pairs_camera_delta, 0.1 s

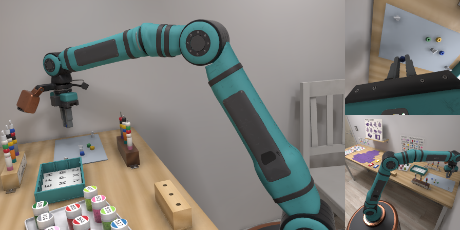R -394 33 1123, 5 97 25, 77 12 -62, 16. Base. Camera 379, -6 -97 -25

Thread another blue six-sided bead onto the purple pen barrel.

position x=+48 y=-21 z=-24 rotation rx=+0.5 ry=+7.8 rz=+2.0 grip=-15 | base forward=+0 left=+0 turn_left=+0.0
